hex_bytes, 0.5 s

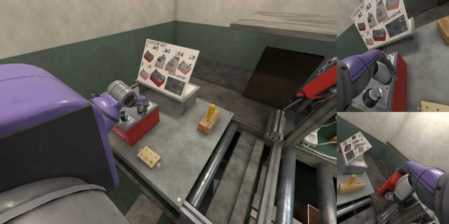R 458 182 320, -2 94 35, -4 -35 94, 35, tips 18 20 125, 24 71 125, 5 69 125, -10 44 56. L -126 446 454, 1 100 -1, -16 -1 -99, 3, tips 15 -38 124, 21 -56 125, 4 -57 125, -13 -51 121. Base. Head 37 44. Camera 649, 0 69 73, 100 0 0

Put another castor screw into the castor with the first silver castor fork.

800800800800800800C927EA8018008008008008008008008008008005473935F77FD7F4487FFF800800800800800800800800800800800800800800800800800
